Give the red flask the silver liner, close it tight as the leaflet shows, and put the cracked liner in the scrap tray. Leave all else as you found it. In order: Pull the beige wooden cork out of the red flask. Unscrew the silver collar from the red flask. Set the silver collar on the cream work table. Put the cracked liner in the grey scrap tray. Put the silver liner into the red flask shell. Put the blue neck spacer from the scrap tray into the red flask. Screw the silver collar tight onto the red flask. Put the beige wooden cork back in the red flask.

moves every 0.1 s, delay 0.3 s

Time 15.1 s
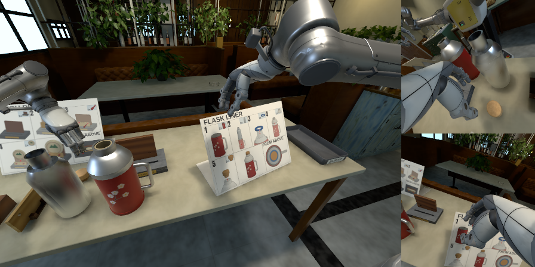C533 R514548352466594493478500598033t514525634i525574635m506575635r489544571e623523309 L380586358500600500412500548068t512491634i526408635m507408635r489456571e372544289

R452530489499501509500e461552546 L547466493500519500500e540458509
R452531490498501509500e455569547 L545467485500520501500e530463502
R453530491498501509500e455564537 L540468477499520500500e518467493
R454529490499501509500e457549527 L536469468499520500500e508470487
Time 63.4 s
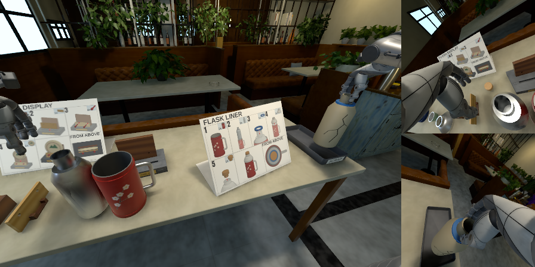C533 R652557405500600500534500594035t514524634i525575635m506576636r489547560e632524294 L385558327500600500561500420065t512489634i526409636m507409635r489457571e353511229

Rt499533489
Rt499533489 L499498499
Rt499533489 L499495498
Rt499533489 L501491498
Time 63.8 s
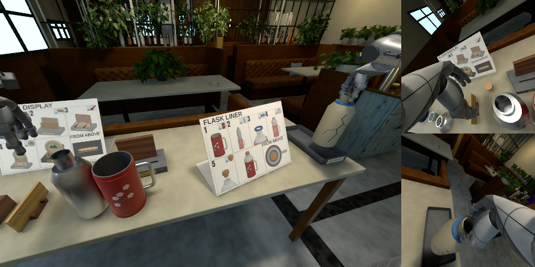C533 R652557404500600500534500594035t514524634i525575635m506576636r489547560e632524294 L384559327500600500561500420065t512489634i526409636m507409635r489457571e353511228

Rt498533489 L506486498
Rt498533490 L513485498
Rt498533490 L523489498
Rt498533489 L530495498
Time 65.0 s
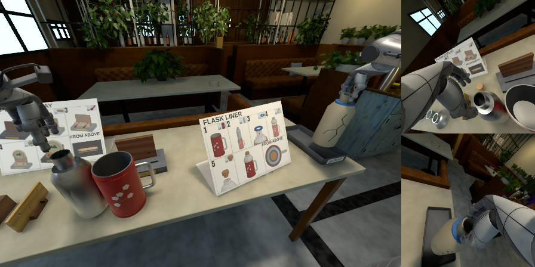C533 R651557404500600500534500594035t514524634i525575635m506576636r489547560e632524294 L401556326499600500561500420065t512489634i526409636m507409635r489457571e357506238

Rt498533489
Rt497533489
R499498498t497533489 L499501498t500498500i500502500m500502500
R499501498t497533489 L499504498t501495500i500504500m500505500
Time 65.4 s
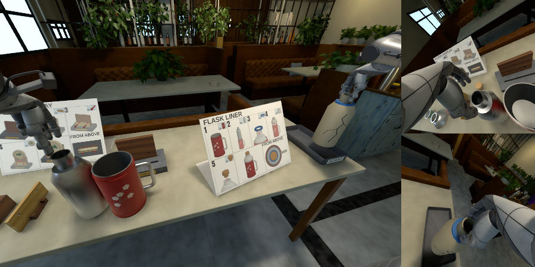C533 R652557404500600500534500594035t514524634i525575635m506576636r489547560e632524294 L402558326500600500561500420065t512489634i526409636m507409635r489457571e357507238

R499506498t497533489m500483494 L499510498i500504500
R499512498t497533489 L500517499t501496500i500505500m500505500
R499517498t497533489 L500523499t500496500i500502500m500502500e498505505
R499519499t497533489 L500524498t500501500
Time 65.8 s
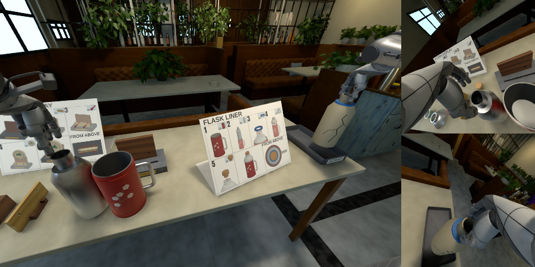C533 R652557404500600500534500594035t514524634i525575635m506576636r489547560e632524293 L402559326500600500560500420061t512487634i526411636m507411635r489457571e357507238

R499517498t497533489 L499520498t500501500i500501500
R499511498t497533489 L499514498t500492499i499505499m500504499r500500499
R499507498t497533489 L499508498t500498500i500501500m500501500r500500501
R499504498t497533489 L499503498r500500501
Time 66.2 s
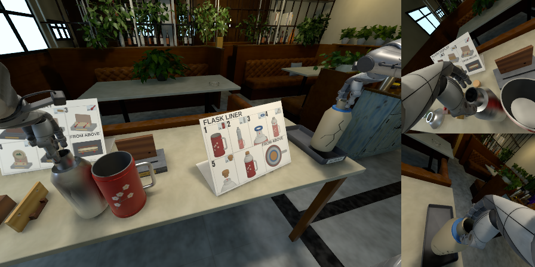C533 R652565404500600500534500594035t514524634i525575635m507576636r489547560e633525292 L402567326500600500560500420052t513483634i526415636m507415635r489457571e356509240

R499504498t497533489
R499503498t497533489 Lm500499500
R499502498t497533489
Rt497533489
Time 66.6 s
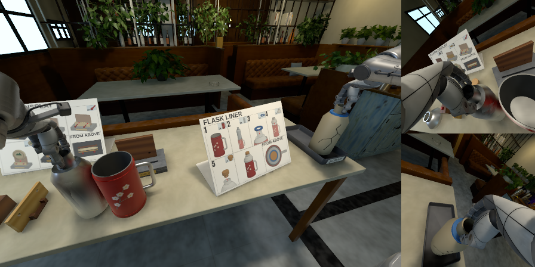C533 R652569404500600500534500594035t514524634i525575635m507576636r489547560e634526292 L402572326499600500560500420049t513481634i526416636m507417635r489457572e355511241

Rt497532490
Rt497532490
Rt497532490
R499498499t496532489
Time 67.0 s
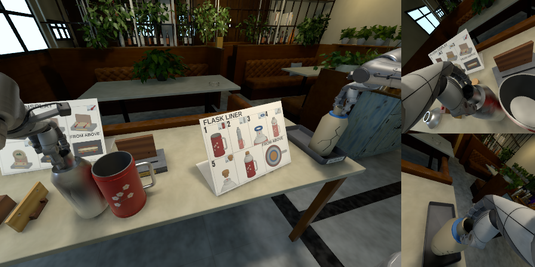C533 R652571404500600500534500594035t514524634i525575635m507576636r489547560e634527291 L402572326500600500561500420050t513482634i526416636m507416635r489457572e355511241

Rt496532489
Rt496532490
Rt496532490
Rt497525494i499488497m500487496 Lt500498500i500502500m500501500
R499499498t499509498i500496499m500495499 Lt501495500i500506500m500505500
Rt500499500i500501500m499500500
Rm500501500 Lt501496500i500506500m500505500
Ri499501500 Lt501496500i500506500m500504500
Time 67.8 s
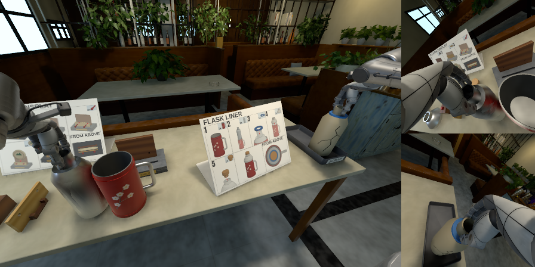C533 R651571404500600500534500594036t514523634i526575635m507576636r489547560e634527292 L402572326500600500561500420049t513481634i526417636m507417635r489457572e355511241

Rt500500499m500501500 Lt500501500i500501500m500504500
Rt500498500i500503500m500503500 Lt500500499i500502499m501500500
Rt499495500i500507500m500506499r500499503 Lt501487497i499507498m500504498r500500498
Rt499493500i500510500m500508499r500497506 Lt502475494i498513497m500509497r500500497
Rt499492500i500510500m500509500r500497507 Lt502474494i498513497m499511497r500500497
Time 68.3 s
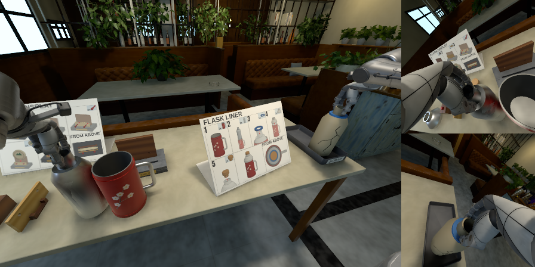C533 R652571404500600500534500594041t514521634i525577636m507579636r489547560e634527291 L402572326500600500561500420040t514479634i526423636m507423635r489457572e355511241

Rt499491500i500510500m500510500r500498507 Lt502476494r500500497
Rt499491500i500509500m500509500 Lt502477494i498514497r500500497
Rr500500503 Lt502477494r500500497
Lt502477494r500500497
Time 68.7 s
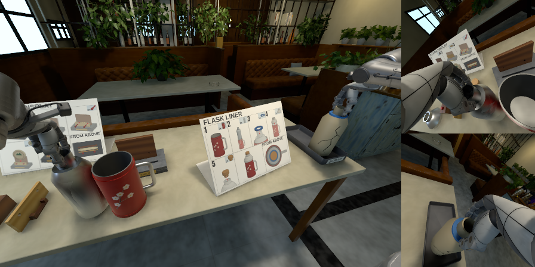C533 R652571404500600500534500594059t512513634i526589636m507589636r489544567e634527291 L402572326500600500560500420036t514475634i526424635m506424635r489457569e355511241

Lt502476494r500499497
Lt502476494r500499497
Lt502476494r500499497
L500497499t501476494
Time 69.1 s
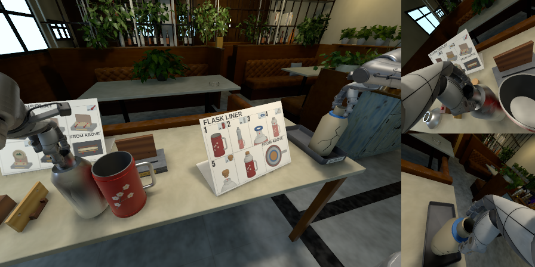C533 R652571404500600500534500594074t511506634i526596636m507596635r489543571e634527291 L402572326500600500560500420036t514476634i526424636m506424635r489456565e355511241

R500498499 L500493499t501476494r500499498
L499485499500502500500t502475493m500511496
R500497499 L499478498500503500500t502472492i498516496m500513496r500498499
R499497498 L499469498500503500500t502469490i498518495m500514495
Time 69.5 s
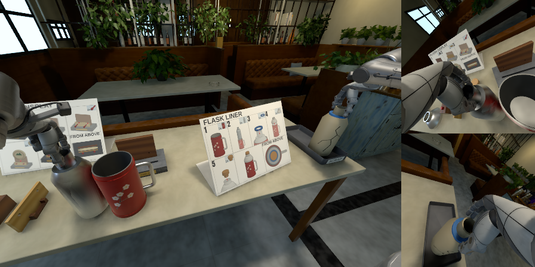C533 R652571404500600500534500594074t511506634i526596636m507596635r489543571e634527291 L402571326500600500560500420036t514476634i526424636m506424635r489455561e355511241

R499497498 L500462498500504500500t502469490
L499455499500505500500t502469490
L500450499500506500500t502469490e505486491
L499445499500507500500t502469490e507485492
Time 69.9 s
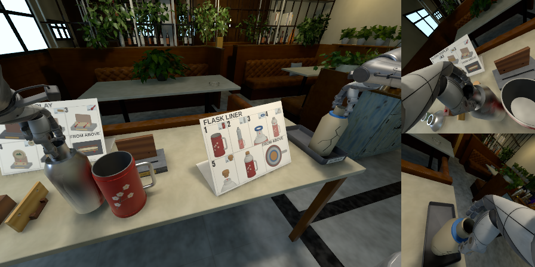C533 R652571404500600500534500594074t511506634i526596636m507596635r489543571e634527292 L402562326500600499557500418035t514475634i526424636m506424635r489453560e356509238

L499444498500507500500t502469490e508485495
L499445498500507500500t502469490e508486498
L500446499500506500500t502469490
L500450499501506500500t502469490
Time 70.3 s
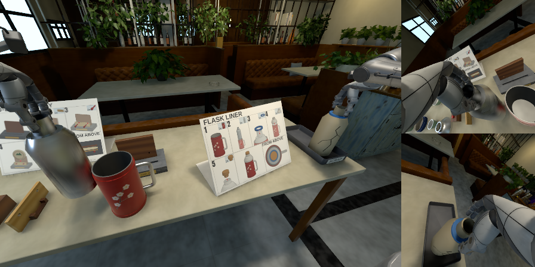C533 R652570404500600500534500594074t511506634i526596636m507596635r489543571e634526292 L402541326500600499550500413035t514475634i526424636m506424635r489453560e358503235

L502455499501505500500t502469490
R499500498 L507461500500505500500t502469490
R499503498 L514468501500505500500t502469490
R500506499 L523480502500505500500t502469490
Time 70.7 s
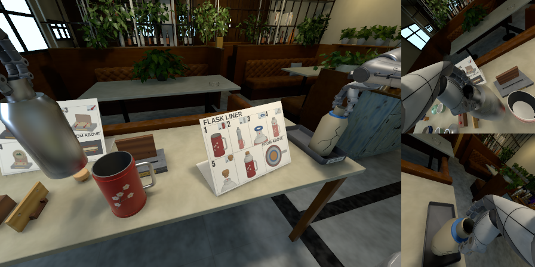C533 R652571404500600500534500594074t511506634i526596636m507596635r489543571e634527292 L402520326500600500541500409035t514475634i526424636m506424635r489453560e361498234

R500507499 L530490503500504500500t502469490e514486514
R499506499 L535497504500504500500t502469490e515487515
R499504498 L536500504501504500500t502469490e515489516
L533503504501504500500t502469490e512492516
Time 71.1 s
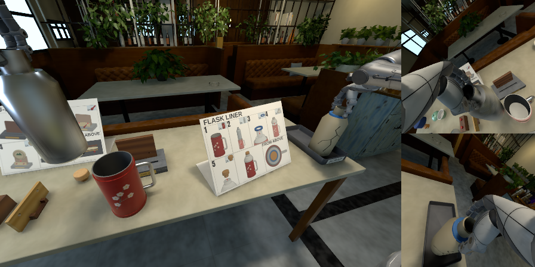C533 R652573405500600500534500594074t511506634i526596636m507596635r489543571e635527292 L410509328500600499535499406035t514475634i526424636m506424635r489453560e366493238

R499499498 L529504503500504500500t502469490e511493515
L523507502500504499500t502469490e508496512
L517510501500503499500t502469490
L510511500500502500500t502469490
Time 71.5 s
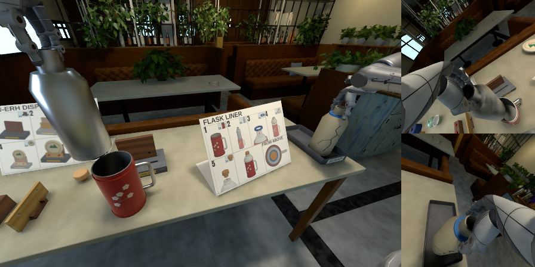C533 R652575404500600500534500594074t511506634i526596636m507596635r489543571e634527291 L424510330499600500530500404035t514475634i526424636m506424635r489453560e371489244

L505510499500502500500t502469490
L502508498t501469490
L500504498t501469490
L499501498t501469490
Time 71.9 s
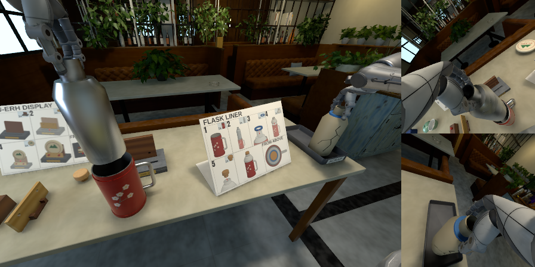C533 R651575404500600500534500594074t511506634i526596636m507596635r489543571e635527291 L431515331499600499526500403035t514475634i526424636m506424635r489453560e373487247

Lt501469490
Lt501469490
Lt501469490
Lt501469490
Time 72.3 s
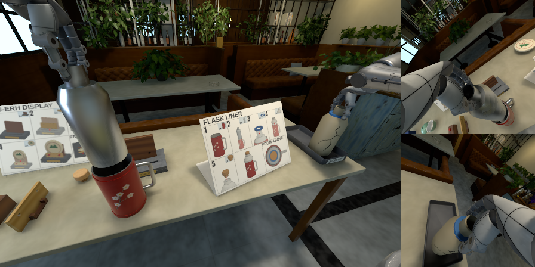C533 R652574404500600500534500594074t511506634i526596636m507596635r489543571e635527291 L431517331500600499525500403035t514475634i526424636m506424635r489453560e373488248

L499502499t501469490
L499507499t501469490
L499511498t501469490
L498513498t501469490
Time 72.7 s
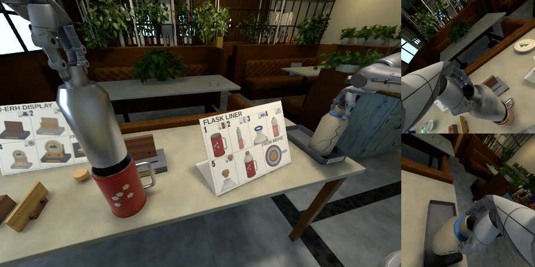C533 R652575404500600500534500594074t511506634i526596636m507596635r489543571e635527291 L431517331500600499525500403035t514475634i526424636m506424635r489453560e373488247

L498514498t501469490
L499514498t501469490
L499517498t501469490
L499523498t501469490
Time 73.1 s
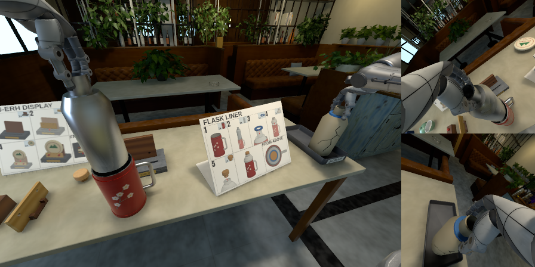C533 R651575404500600500534500594074t511506634i526596636m507596635r489543571e635527291 L431522331500600499525500403035t514475634i526424636m506424635r489453560e371490248

L499532499t501469490e494509503
L499539499t501469490e493510504
L499544498t501469490e492513507
L500545498t501469490e492515509
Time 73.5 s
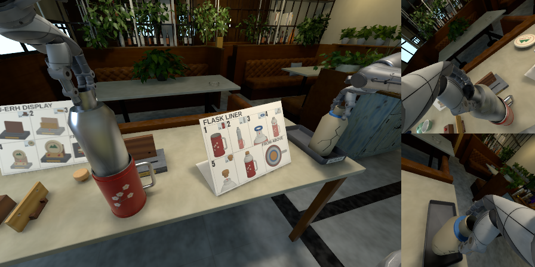C533 R652575404500600500534500594074t511506634i526596636m507596635r489543571e635527291 L431531331500600500525500403035t514475634i526424636m506424635r489453560e369493248

L499544498t501469490e493516510
L499540498t501469490e494515510
L499534498t501469490e495514510
L500527498t501469490e496512510
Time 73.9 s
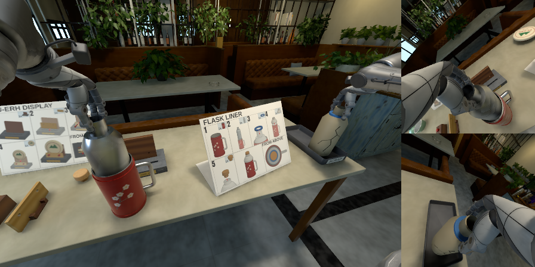C533 R652575404500600500534500594074t511506634i526596636m507596635r489543571e635527291 L431550331499600499525500403035t514475634i526424636m506424635r489453560e366498250

L500519498t501469490e497509507
L500512499t501469490e498506506
L499509499t501469490e499504504
L499506499t501469490
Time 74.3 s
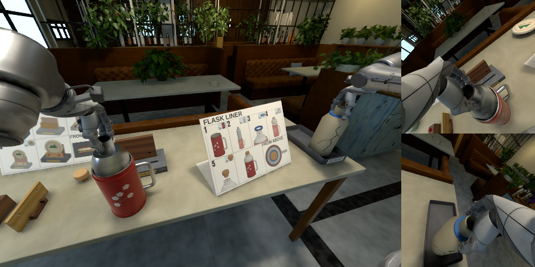C533 R652574404500600500534500594074t511506634i526596636m507596635r489543571e635527291 L431564331500600500525500403035t514475634i526424636m506424635r489453560e364503254

L499505498t501469490
L499503498t501469490
L499502498t501469490
Lt501469490
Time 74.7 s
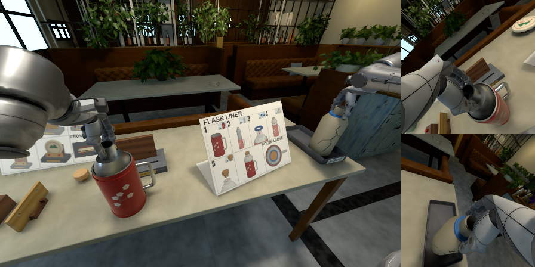C533 R652574404500600500534500594074t511506634i526596636m507596635r489543571e635527291 L431568331500600499525500403035t514475634i526424636m506424635r489453560e363505255

Lt501469490
Lt501469490
Rt500503500i500499500m500498500 L499501499t500476493i498513496m500511496
Rt501506500i500496500m500495500 Lt500492498i499505499m500504499
Rt501506500 Lt500501500i500499500m500499500
Rt501505500i500496500m500495500 L500500499
Rt501505500i500496500m500495500 Li500499500m500499500
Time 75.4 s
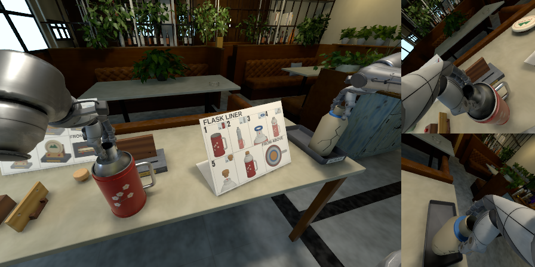C533 R652574404500600500534500594073t511506634i526596636m507596635r489543571e635527291 L431569331500600500525500403035t514475634i526425635m506424635r489453560e363506256

Ri500496500m500495500 Lt500499500i500499500m500499500
Rt500499500i500496500m499500500 Lt500502500i500497500m500497500
Rt500503500i500499500m500498500 Lt499506500i500493500m500493500r500501503
Rt501512500i500497500m500495499r500500498 Lt499509500i499491500m500490500r500503506
